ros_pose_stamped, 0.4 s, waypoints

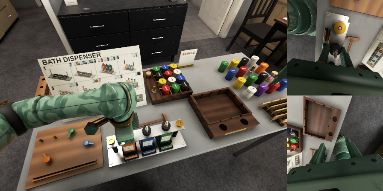R 416 -424 310, 1 1 -100, -71 -71 -1, 59. L 339 60 139, 0 0 -100, 97 23 0, 30. Base. Head 0 51. Camera 152 0 593, 63 0 -78, 0 -100 0
right_pose: {position: {x: 0.4155, y: -0.4237, z: 0.3100}, orientation: {x: -0.923, y: 0.384, z: -0.003, w: 0.004}}
right_gripper: {position: 0.0590}
left_pose: {position: {x: 0.3394, y: 0.0595, z: 0.1389}, orientation: {x: -0.622, y: -0.783, z: 0.003, w: 0.000}}
left_gripper: {position: 0.0304}
base: {forward: 0.0000, left: 0.0000, turn_left: 0.000}
head: {pan: -0.002, tilt: 0.889}

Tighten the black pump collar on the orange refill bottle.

right_pose: {position: {x: 0.4155, y: -0.4235, z: 0.3101}, orientation: {x: -0.923, y: 0.384, z: -0.003, w: 0.004}}
left_pose: {position: {x: 0.3387, y: 0.0595, z: 0.1384}, orientation: {x: -0.647, y: -0.762, z: 0.003, w: 0.000}}
left_gripper: {position: 0.0414}
base: {forward: 0.0000, left: 0.0001, turn_left: 0.000}
